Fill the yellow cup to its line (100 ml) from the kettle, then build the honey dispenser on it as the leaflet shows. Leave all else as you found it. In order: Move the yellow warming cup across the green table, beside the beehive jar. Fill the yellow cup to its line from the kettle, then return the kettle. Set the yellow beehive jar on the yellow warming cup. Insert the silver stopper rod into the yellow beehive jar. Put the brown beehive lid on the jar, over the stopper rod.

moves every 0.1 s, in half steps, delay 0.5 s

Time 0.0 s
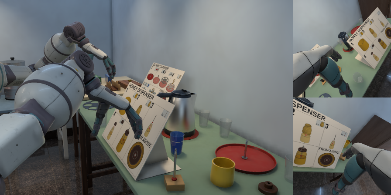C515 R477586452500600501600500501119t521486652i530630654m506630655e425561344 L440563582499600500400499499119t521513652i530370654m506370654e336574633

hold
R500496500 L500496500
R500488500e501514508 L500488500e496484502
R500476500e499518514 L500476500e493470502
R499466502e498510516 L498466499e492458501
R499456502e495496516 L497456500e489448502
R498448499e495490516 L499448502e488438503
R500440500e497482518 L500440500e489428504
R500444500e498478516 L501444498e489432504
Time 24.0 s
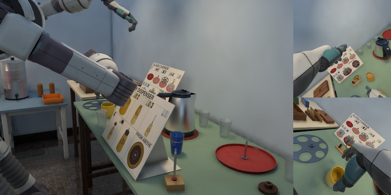C515 R445599619500600500569500572102t521497653i530619655m506619655e475558497 L467508639499600500404500473000t583382599i533399630m507392639e334485659

R498486409499498502500 L518528489516530485500e523608492
R500478403 L520518487518532483500e516582489
R499482397499498502500e531502421 L521524486518532483500e511576486
R498482399e530500420 L521524486518530483500e509572484
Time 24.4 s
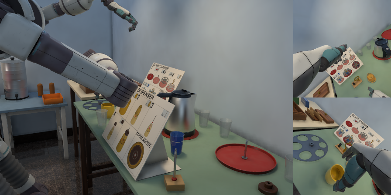C515 R445598615500600500569500572102t521497653i530619655m506619655e477559493 L467509639502600502403502477000t583382598i533400630m507395637e337494660

R500482400497498500500e526496422 L521524488518530483500
R498484399497496500500e521498421 L521526488518532483500
R498482399e521496418 L522526487518532483500
R499482402e517496420 L522526484516532482500
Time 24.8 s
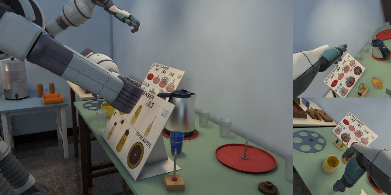C515 R444595598500600501569499573102t521497653i530619655m506619655e483561480 L472513637515598511401515498000t583382598i533400630m507395637e342518659

R500484410497498500500e515494426 L520526483516532482500
R497488423e511494436 L519528484516532482500
R499492442e509494452 L521532486516530485500
R500494463 L522532484515530484500
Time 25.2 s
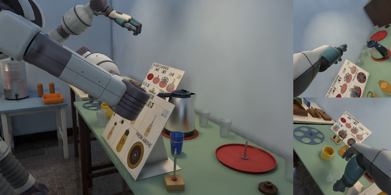C515 R444591577500600501567499574102t521497653i530619655m506619655e488560463 L477517634531594518406526523000t583382598i533400630m507395637e343533655

R500498483 L522532481516532482500
L522532481516532482500
L522532481518532483500
L522534481518532483500
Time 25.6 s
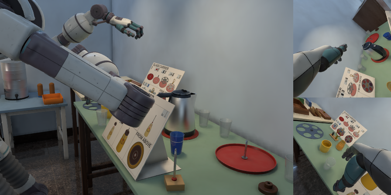C515 R443587559500600501566499575102t521497653i530619655m506619655e491560447 L482522631547586519418534547000t583382598i533400630m507395637e343544650

L521534478516532482500
L521536476516532482500
L522538474516532482500
L522540474516532485500
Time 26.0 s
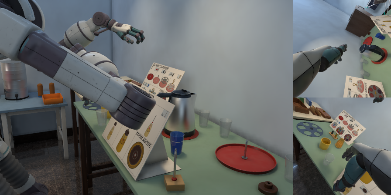C515 R443587553500600500566500575102t521497653i530619655m506619655e491559443 L487528627561577517436536568000t583382598i533400630m507395637e344553646

L522540474516532485500
L523540472516532482500
L523544470516532482500
L521544468518530483500
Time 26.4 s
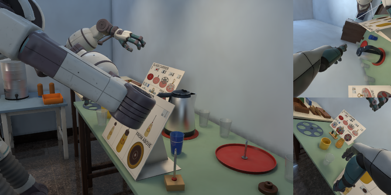C515 R443587554500600500566500575102t521497653i530619655m506619655e492559443 L492535622574567510458534584000t583382598i533400630m507395637e347561642

L522542467518530483500
L521544466518532483500
L520544467516532485500
L518542469516532485500
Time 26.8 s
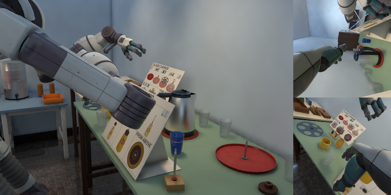C515 R443587554500600500566500575102t521497653i530619655m506619655e492559443 L497543616583556499483527595000t583382598i533400630m507395637e353569637

L518540469515532484500
L518538469516532482500
L517538468518530483500
L515540466516528485500
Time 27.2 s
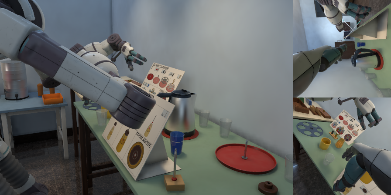C515 R443587554500600500566500575102t521497653i530619655m506619655e492559443 L501551608588546486508516598000t583382598i533400630m507395637e360575632

L517546458514524488500
L516556445510518493500
L514566428
L508570416
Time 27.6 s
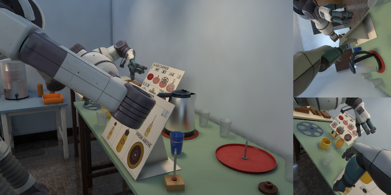C515 R443587554500600500566500575102t521497653i530619655m506619655e492559443 L505559601588537470532502595000t583382598i533400630m507395637e367579628

L502570414500500500500
L500566420
L506560432
L510552443
